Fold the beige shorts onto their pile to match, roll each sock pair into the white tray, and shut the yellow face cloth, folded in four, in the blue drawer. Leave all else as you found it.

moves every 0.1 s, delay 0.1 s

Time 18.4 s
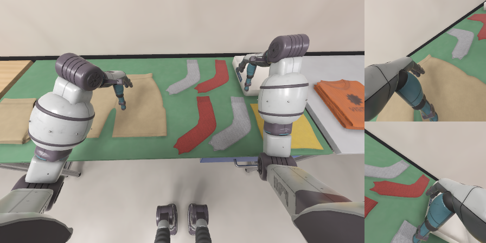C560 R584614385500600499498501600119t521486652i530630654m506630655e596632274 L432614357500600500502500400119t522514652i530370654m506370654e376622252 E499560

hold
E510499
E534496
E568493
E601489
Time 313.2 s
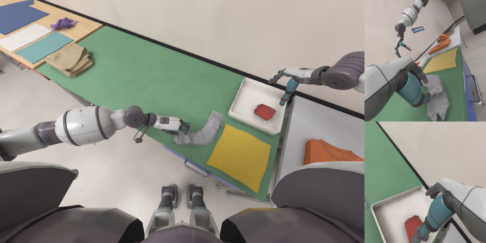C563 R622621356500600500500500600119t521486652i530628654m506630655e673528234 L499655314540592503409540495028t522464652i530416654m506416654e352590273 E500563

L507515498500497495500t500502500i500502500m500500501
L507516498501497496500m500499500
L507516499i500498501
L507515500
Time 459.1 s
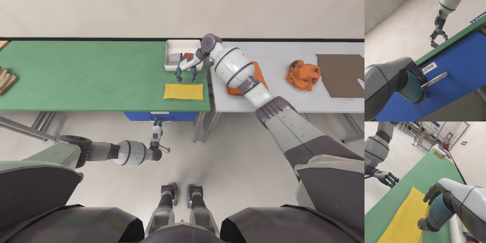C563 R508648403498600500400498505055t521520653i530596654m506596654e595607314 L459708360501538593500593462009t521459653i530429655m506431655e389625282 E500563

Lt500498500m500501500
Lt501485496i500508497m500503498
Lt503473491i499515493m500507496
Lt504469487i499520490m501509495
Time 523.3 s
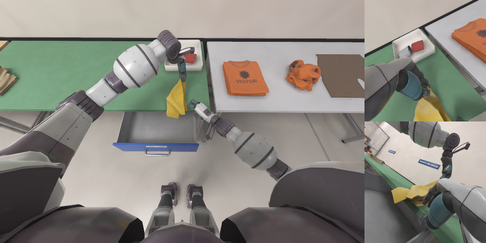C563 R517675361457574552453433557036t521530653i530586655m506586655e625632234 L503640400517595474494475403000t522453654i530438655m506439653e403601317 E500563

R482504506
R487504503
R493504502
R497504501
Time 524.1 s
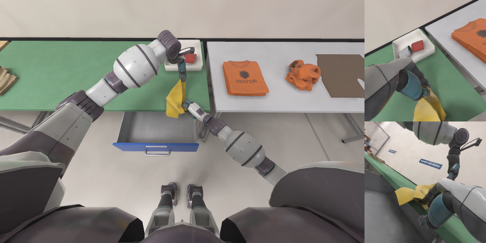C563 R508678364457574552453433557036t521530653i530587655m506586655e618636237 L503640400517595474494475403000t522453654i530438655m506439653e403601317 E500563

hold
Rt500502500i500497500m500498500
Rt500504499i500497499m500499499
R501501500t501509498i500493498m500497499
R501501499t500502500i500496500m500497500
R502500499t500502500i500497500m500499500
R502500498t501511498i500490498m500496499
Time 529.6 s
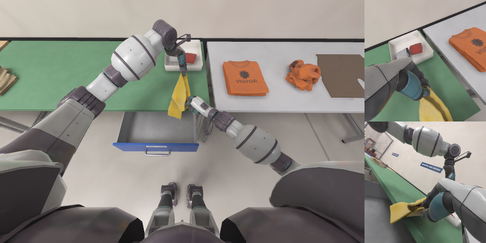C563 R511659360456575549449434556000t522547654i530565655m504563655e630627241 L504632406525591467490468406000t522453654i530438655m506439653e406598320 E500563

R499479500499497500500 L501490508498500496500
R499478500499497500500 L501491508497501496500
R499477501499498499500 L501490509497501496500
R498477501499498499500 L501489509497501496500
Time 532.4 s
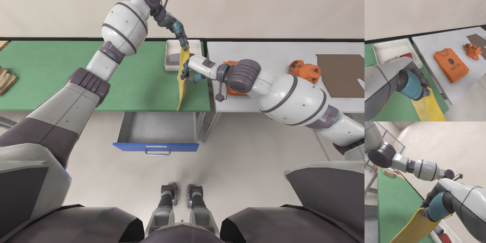C563 R505603361455582536436443551000t521550653i530564655m506555651e647593276 L505602419548570447469457415000t521453654i530438655m506439653e415587330 E500563

hold
hold
hold
hold
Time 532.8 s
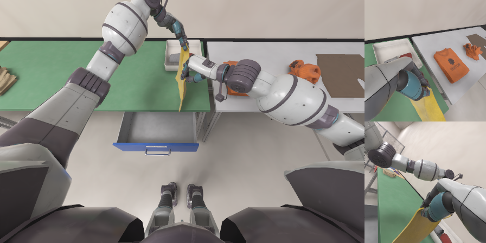C563 R505603361455582536436443551000t521550653i530564655m506555651e647593276 L505602419548570447469457415000t521453654i530438655m506439653e415587330 E500563

hold
hold
hold
hold
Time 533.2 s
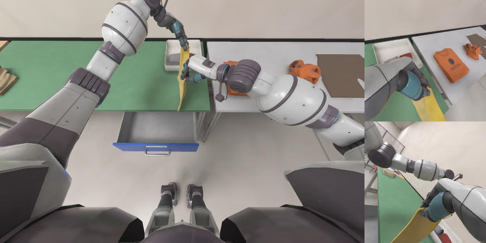C563 R505603361455582536436443551000t521550653i530564655m506555651e647593276 L505603419548570447469457415000t521453654i530438655m506439653e415587330 E500563

hold
hold
hold
hold
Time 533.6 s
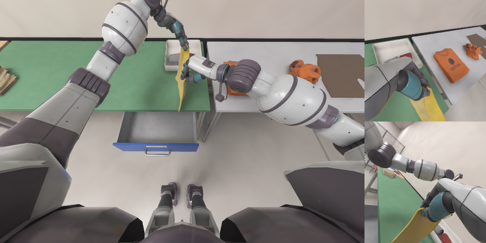C563 R505603361455582536436443551000t521550653i530564655m506555651e647593276 L505603419548570447469457415000t521453654i530438655m506439653e415587330 E500563

hold
hold
hold
hold
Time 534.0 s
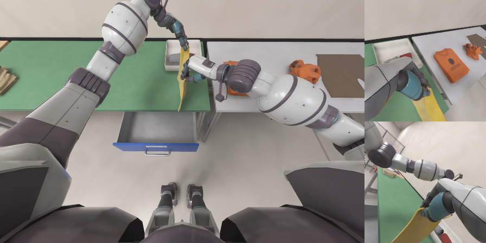C563 R505603361455582536436443551000t521550653i530564655m506555651e647593276 L505603419548570447469457415000t521453654i530438655m506439653e415587330 E500563

hold
hold
hold
hold
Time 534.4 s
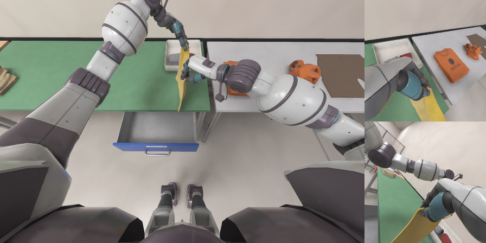C563 R505603361455582536436443551000t521550653i530564655m506555651e647593276 L505603419548570447469457415000t521453654i530438655m506439653e415587330 E500563

hold
hold
hold
R499505499 L499505500499501500500
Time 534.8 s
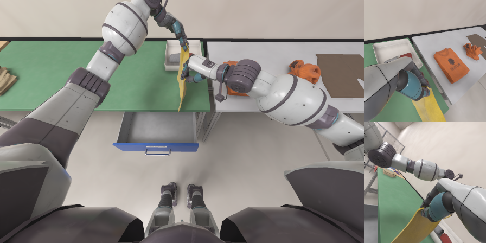C563 R505603361455582536436443551000t521550653i530564655m506555651e647593276 L505603419548570447469457415000t521453654i530438655m506439653e415587330 E500563

R497511498 L498510500
R495515498 L498515501
R494514498 L497514501499500500500
R493513498 L496514501
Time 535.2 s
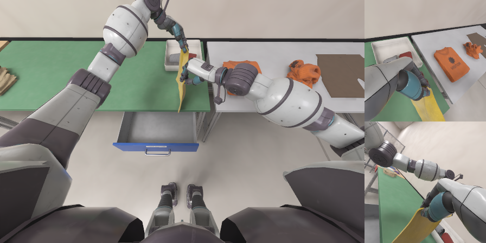C563 R504606360455582536436443551000t521550653i530564655m506555651e645596275 L505606419548569446468456416000t521453654i530438655m506439653e415588330 E500563

R493510499500500499500 L495514500499501500500
R491507499499500499500 L494512500499501500500
R489505500499500498500 L493509501499501499500
R487504500498500498500t504534485 L490507501
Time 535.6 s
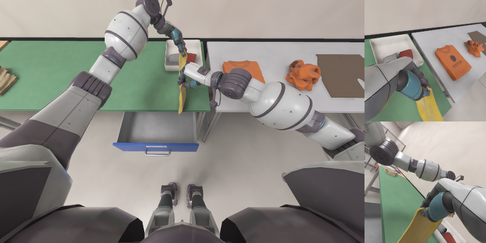C563 R501611360456582535436443551000t521550653i530564655m506555651e643600276 L503612419547568444468455417000t521453654i530438655m506439653e415590329 E500563

R485503501498500497500 L488506500500500498500
R484502501498500497500 L485503500500500497500
R482502500498500497500e485506516 L482503500500500497500
R482502500498500498500 L480504501500500497500
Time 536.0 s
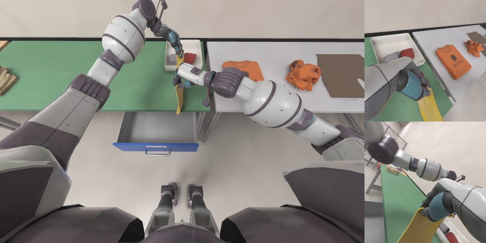C563 R495612360459585533434447553000t521550653i530565655m506555651e637603281 L498614419549567444466456417000t521453654i530438655m506439653e413592327 E500563

R482502500498500498500 L480504501499500497500
R483502500498500497500 L480503501499500497500
R482502500498500497500 L481502500500500497500
R482502500498500498500 L480503500500500497500e487501494
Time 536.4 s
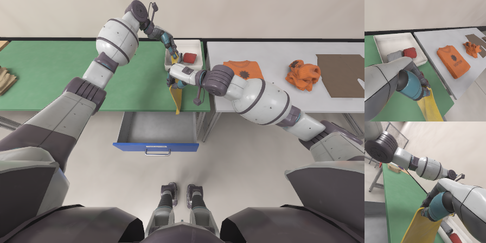C563 R488613360462587530432451554000t521550653i530565656m506555651e630606287 L490615419552564444464456417000t521453654i530438655m506439653e409593325 E500563

R482503501498500498500 L479503500500500497500
R480502501498500498500i498474488 L479503500500500497500
R480503500498500497500 L480503500
R479504500 L479504500500500498500
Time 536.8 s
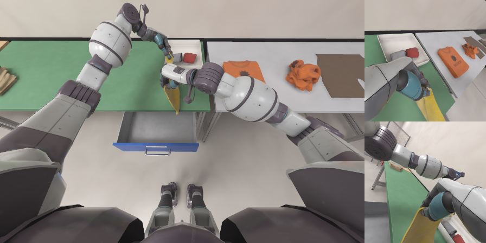C563 R480615360465589528430455556000t520552653i530565655m505556652e622609293 L482616419554562444462458417000t521453654i530438655m506439653e404594322 E500563

R479505500499501499500 L478504500500500498500
R478508500 L477507500
R477509500500500500500 L476508501
R476511500 L476511501
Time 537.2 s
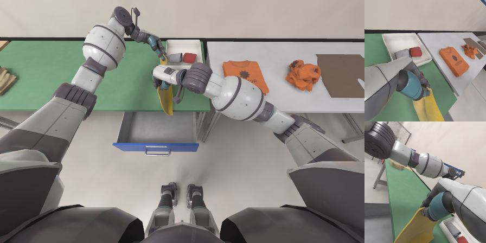C563 R472617360467591526430458557000t520551653i530565655m505556652e613613297 L473618419556561444461459417000t521453654i530438655m506439653e400595320 E500563

R477513500e479510505 L476514500
R478514500e481509504 L478514500
R480513500e481509502 L479513500
R481513500 L480513500
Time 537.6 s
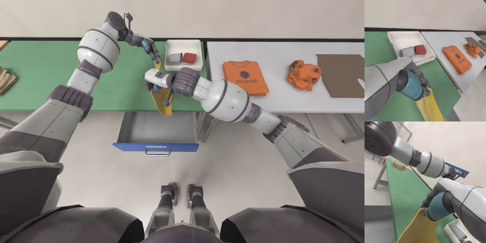C563 R462622360467591526429458557000t520552653i530564655m505556652e604617299 L463623419556561444461459417000t521453654i530438655m506439653e397595318 E500563

R482515500 L481513500
R483515499 L482515500
R485516501 L484515501
R485515501t506533485 L485516501
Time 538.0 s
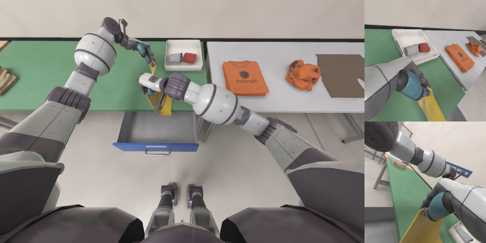C563 R454628360467591526429458557000t520551653i530564655m505556652e597621299 L455629419556561444461459417000t521453654i530438655m506439653e395596317 E500563

R486514501 L486515501
R488514500 L487515500
R489513499 L489514500
R491513500 L490513500
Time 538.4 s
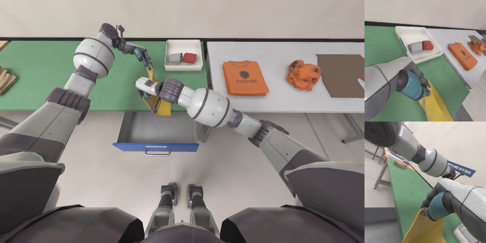C563 R449634360466591526429458556000t519552653i530564655m505557652e592625298 L449635419556561444461459417000t521453654i530438655m506439653e395596316 E500563

R492512500 L492512500
R493512500 L493512500
R494510500 L494510500
R496507500 L496507500
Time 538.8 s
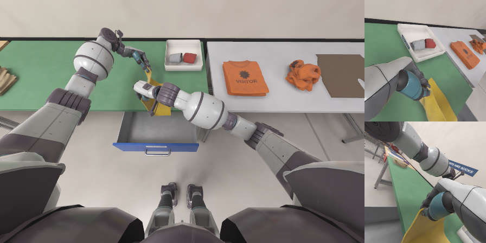C563 R445639360467591526429458556000t519552653i530564655m505557652e588627296 L445640419556561444461459417000t521453654i530438655m506439653e395597316 E500563

hold
L500500500
hold
hold
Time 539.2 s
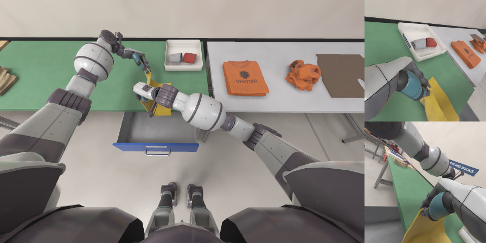C563 R444641360467590526429457556000t519552653i530563655m505557652e587628296 L444642419556561444461459417000t521453654i530438655m506439653e395597316 E500563

R501500500
R504500500 L503501500499501501500
R508501499501500501500 L507501500499501503500
R511503499502500503500 L511501500499501504500
